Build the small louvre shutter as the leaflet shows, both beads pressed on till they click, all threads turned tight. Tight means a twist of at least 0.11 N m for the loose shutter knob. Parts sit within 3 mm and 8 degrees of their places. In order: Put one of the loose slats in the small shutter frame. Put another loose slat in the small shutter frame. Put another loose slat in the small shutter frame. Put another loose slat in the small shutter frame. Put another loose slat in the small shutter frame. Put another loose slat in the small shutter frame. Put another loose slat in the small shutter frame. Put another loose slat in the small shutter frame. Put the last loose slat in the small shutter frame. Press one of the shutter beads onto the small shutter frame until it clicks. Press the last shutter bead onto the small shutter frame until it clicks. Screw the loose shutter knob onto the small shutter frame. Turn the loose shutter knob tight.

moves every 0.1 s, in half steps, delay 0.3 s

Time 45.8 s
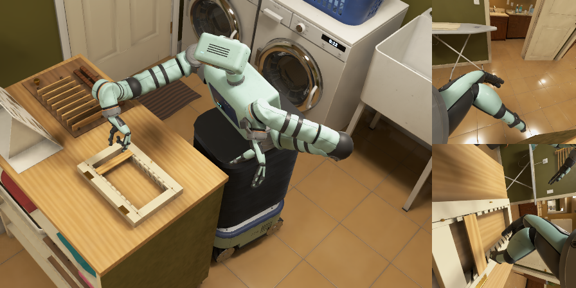C548 R443847554475589461587503451025t513513604i513565606m505537563e447849636 L551811502441569459427475563081t513510603i518411604m503411605e629795526

R493540493498526499500e502522516
R501496503500500500500
hold
hold
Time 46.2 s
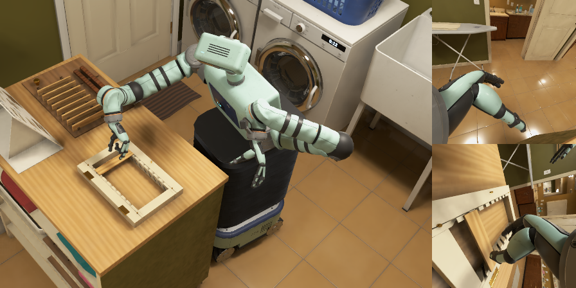C548 R442854553469588464577501437025t513513604i513565606m505537563e448857638 L551811502441569459427475563081t513510603i518411604m503411605e629795526

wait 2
R501498503
Re489484514
Re472460532
Re466444542
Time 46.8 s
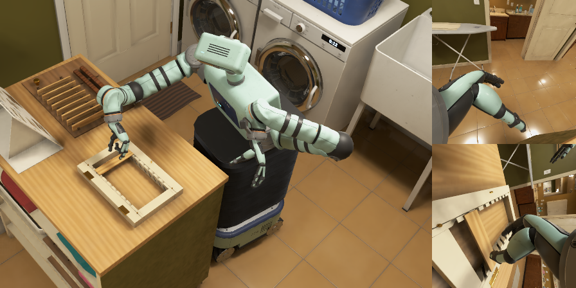C548 R442854553469588464577501437025t513513604i513565606m505537563e448857638 L551811502441569459427475563081t513510603i518411604m503411605e629795526

Re467434540
Re473428538
Re479424532
Re484420528
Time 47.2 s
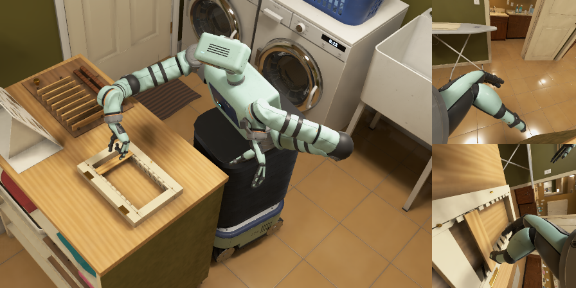C548 R442855552469588465577502436025t513513604i513565606m505537563e444849644 L551811502441569459427475563081t513510603i518411604m503411605e629795526

Re491418521
Re499418516
Re505420508
Re507434504
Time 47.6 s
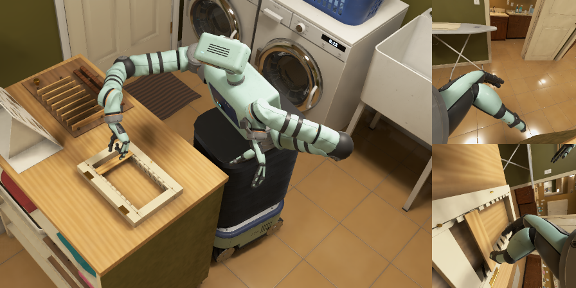C548 R442855552469588465577502437025t513513604i513565606m505537563e439832651 L551811502441569459427475563081t513510603i518411604m503411605e629795526

hold
hold
hold
hold
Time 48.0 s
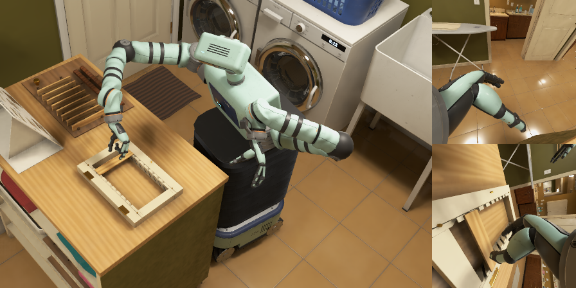C548 R442855553469588464577501437025t513513604i513565606m505537563e439815654 L551811502441569459427475563081t513510603i518411604m503411605e629795526

R499514502498512499500
R497530498498520499500
R498532499500514500500
R499530502
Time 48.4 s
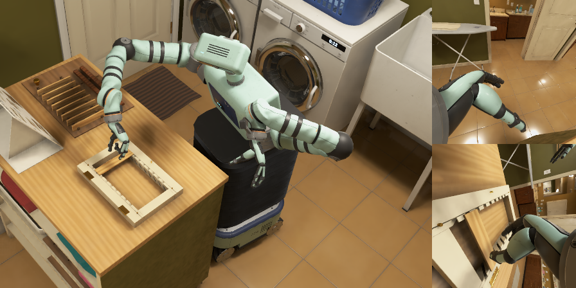C548 R442854553469588464577501437025t513513604i513565606m505537563e439814654 L551811502441569459427475563081t513510603i518411604m503411605e629795526

R501526503
R501520503
R501508503
hold
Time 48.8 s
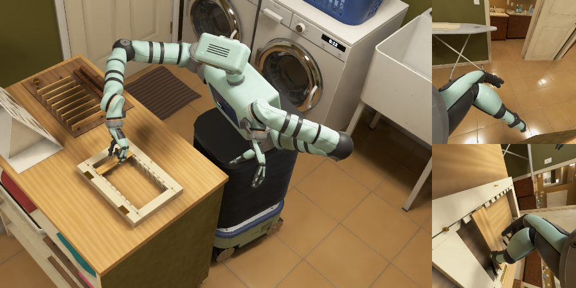C548 R441862552466588467571501429025t513513604i513565606m505537563e439817654 L551811502441569459427475563081t513510603i518411604m503411605e629795526

hold
Rt500505500i500495500
hold
Rt500505500i500494500
Rt500504500i500494500
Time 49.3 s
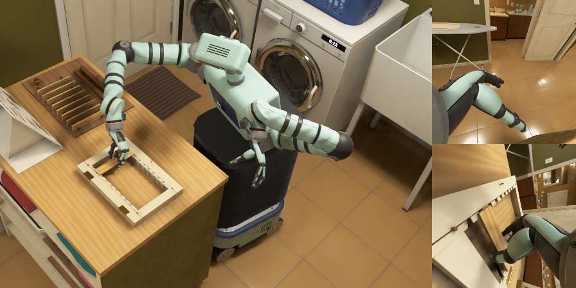C548 R441865552466588467571501429025t513513604i513565606m505537563e439818654 L551811502441569459427475563081t513510603i518411604m503411605e629795526

Rt500504500i500494500
Rt500502500i500497499
Rt501506499i501494498m500500498
Ri501493498m500500497
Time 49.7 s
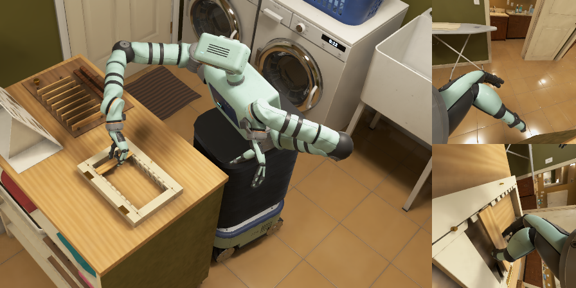C548 R441865552466588467571501429018t513518605i513560606m505537563e439818654 L551811502441569459427475563081t513510603i518411604m503411605e629795526

Rt501508499i501492499
Rm500500497
Rm500500497
hold
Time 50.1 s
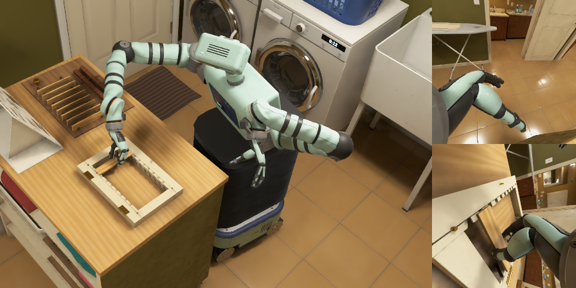C548 R441865552466588467571501429017t513518605i513558605m505537560e439818654 L551811502441569459427475563081t513510603i518411604m503411605e629795526

hold
Rt500507498m500500497
R501490503
R501474503
R501462503502500504500
R498464506511500512500
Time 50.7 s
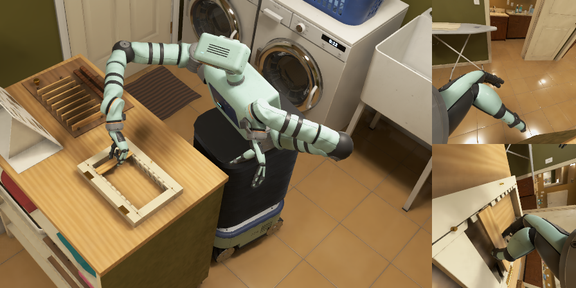C548 R441865552466588467571501429017t513518605i513558606m505537557e439818654 L551811502441569459427475563081t513510603i518411604m503411605e629795526

R496474507517500518500
R495486508522500521500
R493492510524500522500
R493494510524500522500
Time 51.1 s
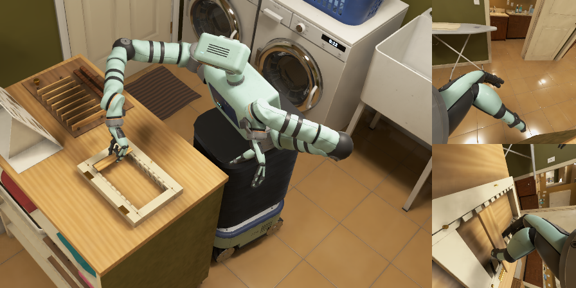C548 R440859553463588470571506430017t513518604i513558606m505537555e440813653 L551811502441569459427475563081t513510603i518411604m503411605e629795526

R493496510524500525500e522462466
R493498510524500525500e523466465
R492498512524502525500e523470465
R492500512523500524500
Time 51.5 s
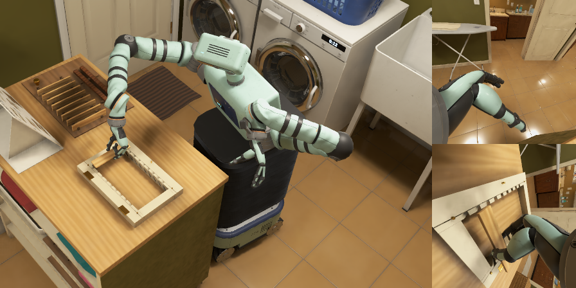C548 R438857555449585485568529433017t513518604i513558606m505537555e443805648 L551811502441569459427475563081t513510603i518411604m503411605e629795526

R492500509524500522500
R492500509525500523500
R493502510523500524500
R495502511519500522500
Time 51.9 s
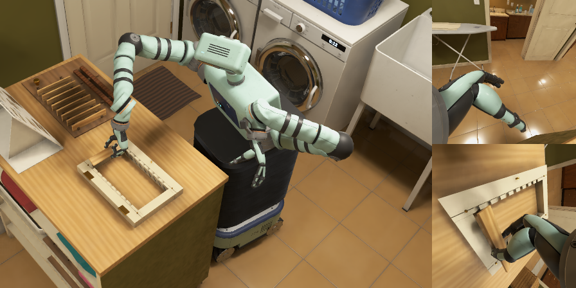C548 R436857557434575499560553440017t513518604i513558606m505537555e448798641 L551811502441569459427475563081t513510603i518411604m503411605e629795526

R496506509515500517500
R497512505510500511500
R498512503506500506500
hold
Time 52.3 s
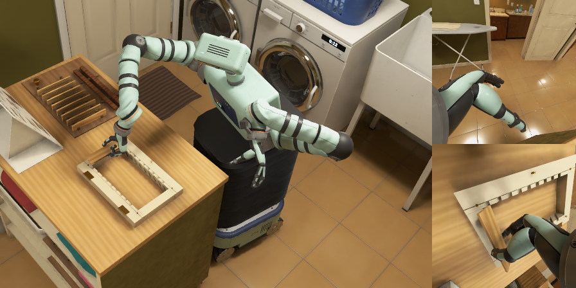C548 R433858559422562511550572451017t513518604i513558606m505537555e453794634 L551811502441569459427475563081t513510603i518411604m503411605e629795526

hold
hold
R506502502498500496500
R509508501496500495500
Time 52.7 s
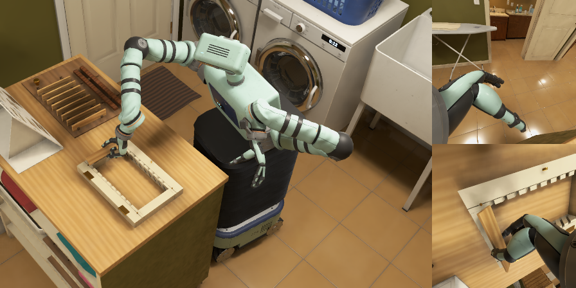C548 R433860559419556514546577455017t513518604i513558606m505537555e454795631 L551811502441569459427475563081t513510603i518411604m503411605e629795526

R509510501
R508508498498500499500
R507504497
R503502499
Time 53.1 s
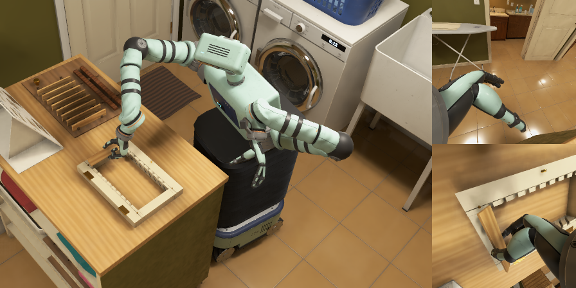C548 R434862559420558513547575454017t513518604i513558606m505537555e454795631 L551811502441569459427475563081t513510603i518411604m503411605e629795526

R501502503
R498504506
R500504504
R502504501
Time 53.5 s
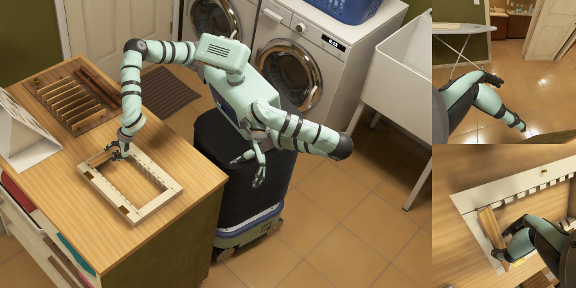C548 R435864558420559513547575454017t513518604i513558606m505537555e454796630 L551811502441569459427475563081t513510603i518411604m503411605e629795526

R506504499
R506502499
R503500499
hold
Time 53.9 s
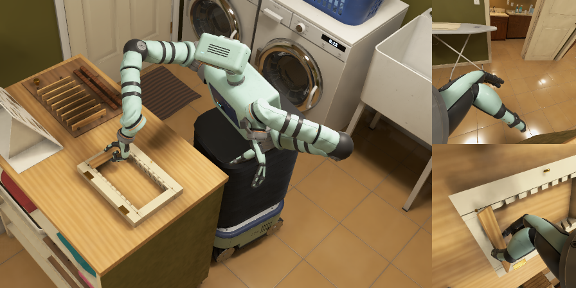C548 R435865558420559513547575454017t512518604i513558606m505537555e453797630 L551811502441569459427475563081t513510603i518411604m503411605e629795526

hold
R501496503498500499500t501506500i500495499
R502496501t500502500i500498500
R504496500498502499500t500499500i500501500
R506496499
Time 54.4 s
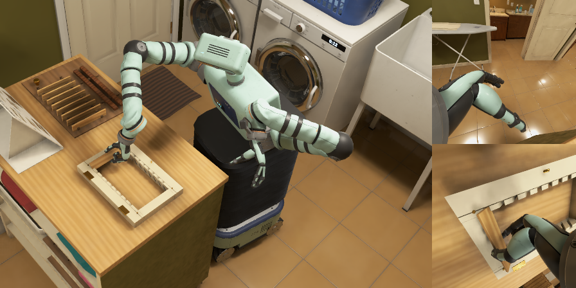C548 R435865558420559513547575454017t512518604i513558606m505537555e454797629 L551811502441569459427475563081t513510603i518411604m503411605e629795526

R508490495t500498500i500502500
R512484493t500497500i500502500
R513478491t500496500i500505500
R514470490t500498500i500505500m500500504
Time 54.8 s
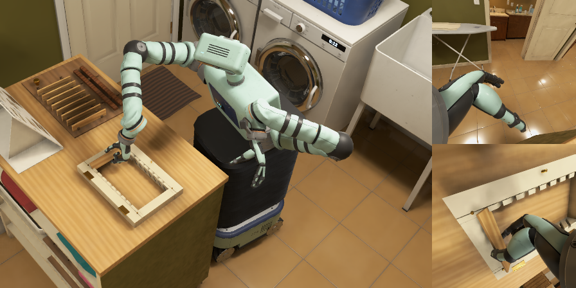C548 R436865557421559513548574453019t512516604i513560606m505537555e454798629 L551811502441569459427475563081t513510603i518411604m503411605e629795526

R513458491m500500505
R506448499498498499500i500501499m500500505
R485440526494496491500m500500504
R461440556489494484500m500500503
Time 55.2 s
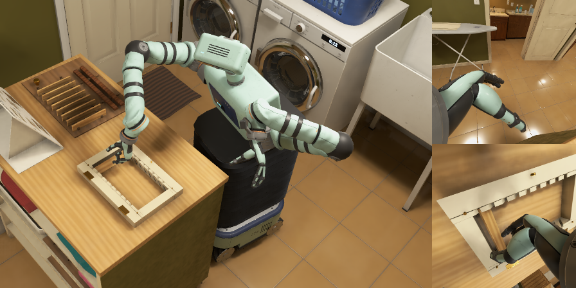C548 R439861555421559513548574452024t512513604i513564606m505537555e456796627 L551811502441569459427475563081t513510603i518411604m503411605e629795526

R442456579485494479500
R433474590483494475500
R430482593483492475500
R430484593483492475500e473522604
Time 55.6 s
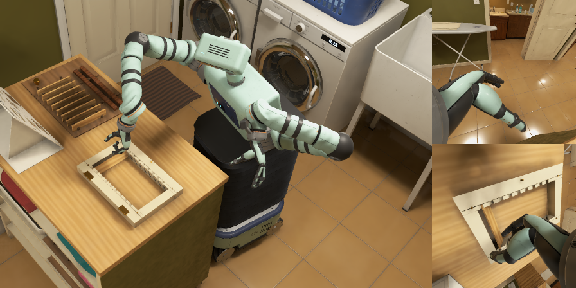C548 R436849559424565508553569451025t512513604i513565605m505536561e453791637 L551811502441569459427475563081t513510603i518411604m503411605e629795526

R429484592485492476500
R431482591485492476500
R431484591485492476500
R432484587485492476500
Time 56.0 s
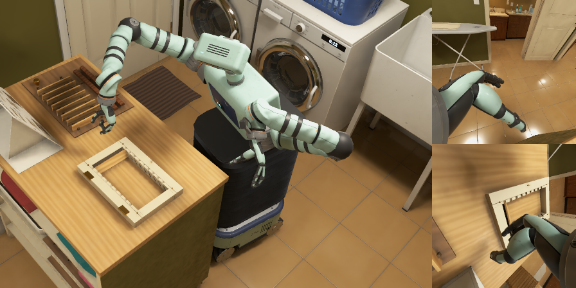C548 R421846578438578494568550447025t512513604i513565605m505537562e445795662 L550811502441569459427475563081t513510603i518411604m503411605e629795526

R448488569489494481500
R465490547493492488500
R482492524509470501500
R497496508525444514500
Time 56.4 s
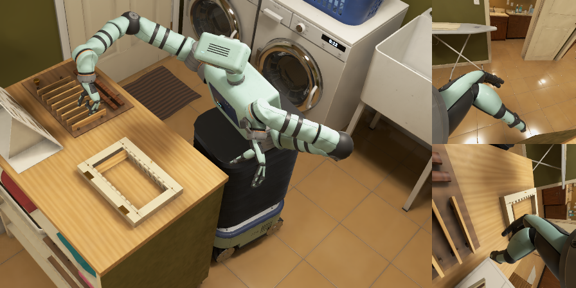C548 R406843597454587481579530446025t512513604i513565605m505537562e443801679 L551811502441569459427475563081t513510603i518411604m503411605e629795526

R503498499536424521500
R504498498543412525500
R503496499544408528500
R503496499544406528500
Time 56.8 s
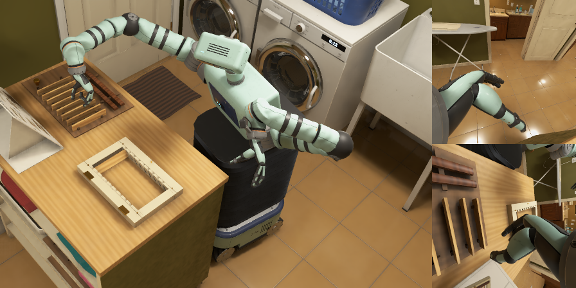C548 R401842604460588475589531468025t512513604i513565605m505537562e443801675 L551811503441569458427475563081t513510603i518411604m503411605e629795526

R504496500546406528500
R503496502546406528500
R502496501546406528500e527462470
R502496501545404529500
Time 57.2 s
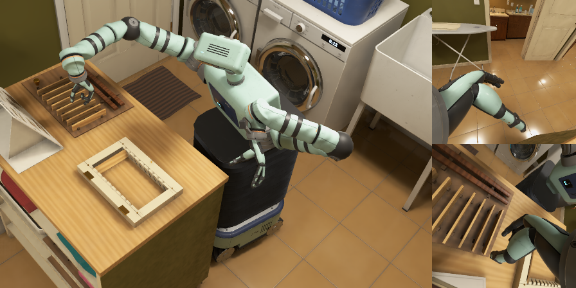C548 R401842603460588475578547541025t512513604i513565605m505537562e445794660 L551811502441569458427475563081t513510603i518411604m503411605e629795526

R502496501544404528500
R501496503543408525500
R502496504538418522500
R503496502530434520500
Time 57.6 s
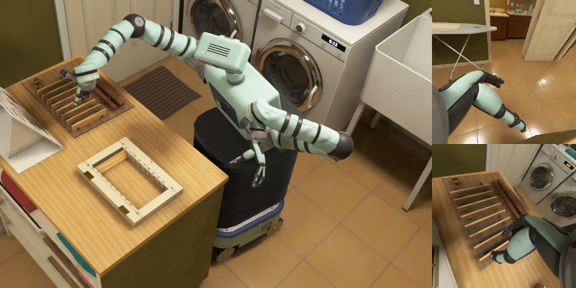C548 R401842603460588476519534592025t512513604i513565605m505537562e450786655 L551811502441569459427475563081t513510603i518411604m503411605e629795526

R502496501517462511500
hold
Re495508497
R502498501500500500500
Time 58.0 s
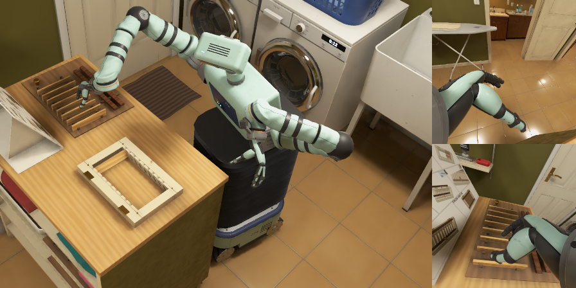C548 R402842603460588476457504590025t512513604i513565605m505537562e453780659 L551811502441569459427475563081t513510603i518411604m503411605e629795526

hold
R498496506499500502500t500503500i500498500
R489500521498498503500t500508500i500492500
R474504540498496503500t500504500i500495500
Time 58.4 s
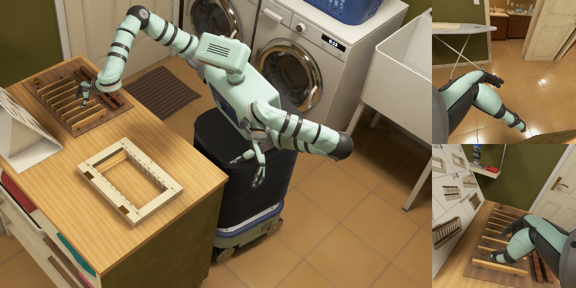C548 R402842603460589477451501587025t512513604i513565605m505537562e453781660 L551811502441569459427475563081t513510603i518411604m503411605e629795526

R457508563497492505500t501505499i501496499m500500499
R442512579496488507500t500501500i500499500m500500501
R436514587496488507500t500503500i500497500e484544592
R438512589495488508500m500500501
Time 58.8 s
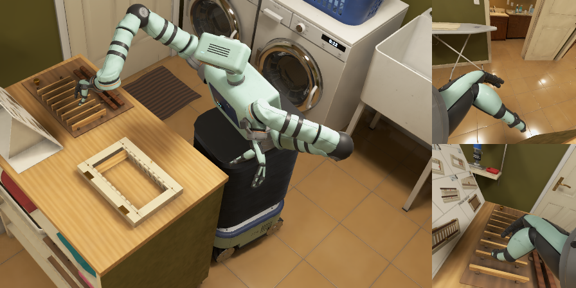C548 R399842607459588475450501587017t512518604i513560605m505537562e452781664 L551811502441569459427475563081t513510603i518411604m503411605e629795526

R438512589495488508500t500504500i500497500
R439512587495486508500t500504500i500497500
R440514585495486508500t500501500i500499500
R440518585495488508500t501505499i501495499m500500498
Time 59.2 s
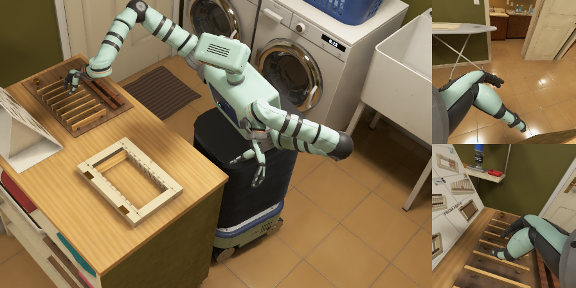C548 R385846625457585468442501582013t512521604i513557605m505536563e450789684 L551811503441569459427475563081t513510603i518411604m503411605e629795526

R446534577496490507500t500499500i500500501m499500500
R454550563496492507500t500503500i500498500m500500499
R473552538497494505500t500500501i499501501m500500501
R493544515t500502500i500497499
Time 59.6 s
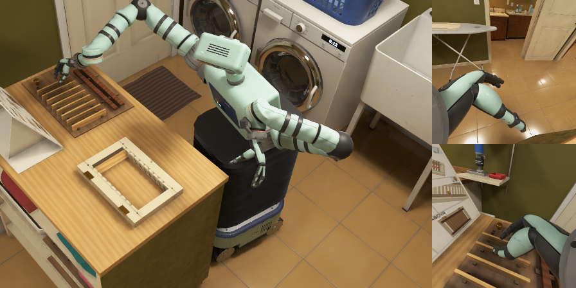C548 R371849643456581461434501575009t513524604i513555605m505536562e452797700 L551811503441569459427475563081t513510603i518411604m503411605e629795526

R501524503t500499500i499500500
hold
Rt500499500i500501500
hold
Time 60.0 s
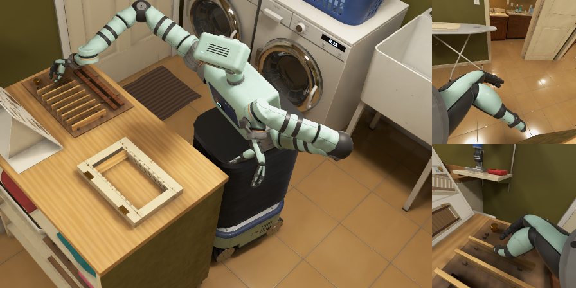C548 R365861652456579457431500572007t513526604i513554605m505536562e452803703 L550811503441569459427475563081t513510603i518411604m503411605e629795526

hold
hold
R503496499
R504494498
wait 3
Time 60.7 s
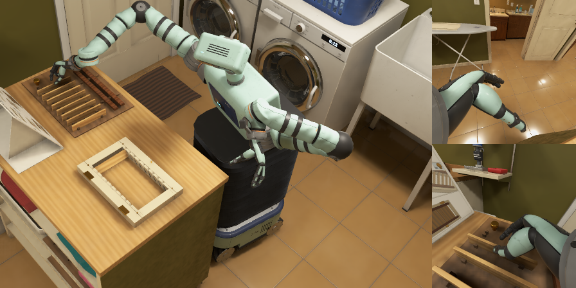C548 R365862652456579457431500572008t513525604i513554605m505536562e451803703 L550811503441569458427475563081t513510603i518411604m503411605e629795526

R502512501t500505500i500497500
R503524499
R503518499i500497500
Rt500504500i500496500
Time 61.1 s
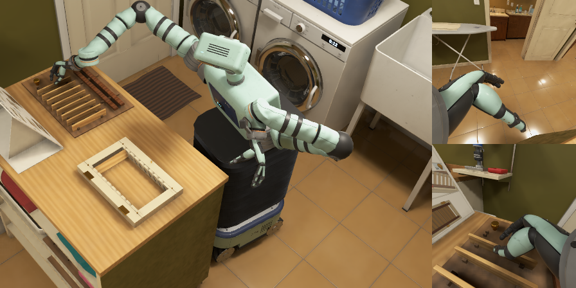C548 R365862652456579457431500572007t513525604i513554605m505536562e451803703 L551811503441569458427475563081t513510603i518411604m503411605e629795526

Rt500504500
Rt500504500i501496500
Rt500504500i501496500
R502492501t500501499i500499499
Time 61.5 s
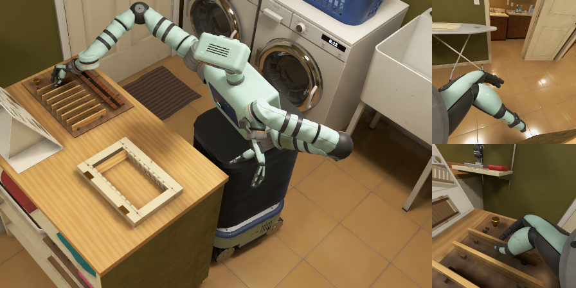C548 R365865652456579457431500572000t513530604i513550605m505536562e450804702 L550811503441569459427475563081t513510603i518411604m503411605e629795526

R502472501t500505498i500495498m500500498
R504450498m500500497
R515430484497502498500t501506498
R530426465494502494500m500500497
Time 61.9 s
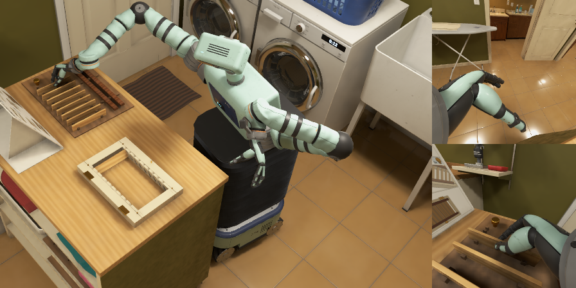C548 R365864652456579457431500572000t513532605i514548605m505536562e451804702 L550811503441569458427475563081t513510603i518411604m503411605e629795526

R549450439492500490500m500500497
R561478420489500488500
R564494413487502487500
R566498412486502484500m500500498
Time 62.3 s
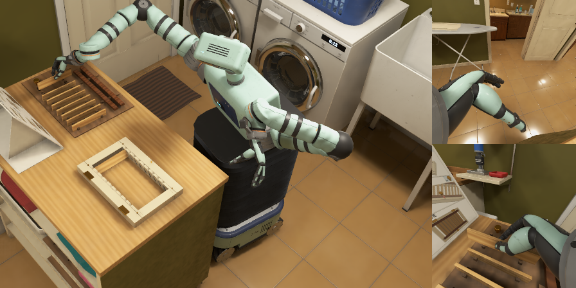C548 R369851646458579455431505573000t513533604i513548605m505537559e453801704 L551811503441569458427475563081t513510603i518411604m503411605e629795526

R568498413486502484500
R568498413487502487500e486480448
R566498412487502487500
R565498414486500484500
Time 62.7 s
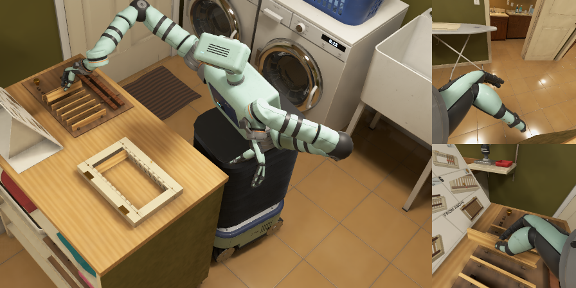C548 R383850627465578448434519573000t513533604i513548605m505537557e451797697 L550811502441569458427475563081t513510603i518411604m503411605e629795526

R567500415486500484500
R567498415485502486500
R565498414485502486500
R565498414485500486500e495494435
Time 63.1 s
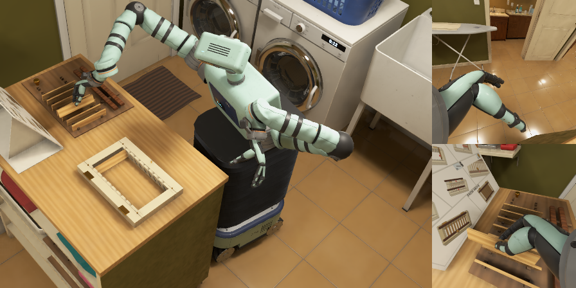C548 R398850607473576441437532571000t513533604i513548605m505537556e448794686 L551811502441569458427475563081t513510603i518411604m503411605e629795526

R567498415485500486500
R567496415486500484500
R564496415486502484500
R566500416487502487500
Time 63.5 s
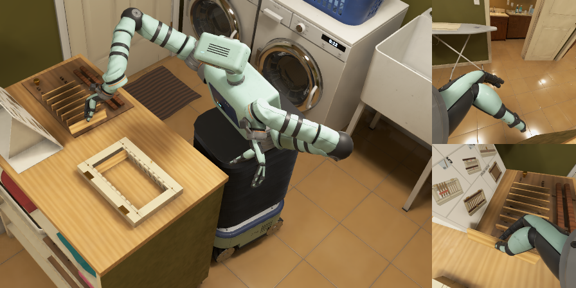C548 R413851587479572434443546568000t513533604i513548605m505537556e446792673 L551811502441569459427475563081t513510603i518411604m503411605e629795526

R564512420486500489500
R559524426488500490500
R545532448493500493500
R527534472
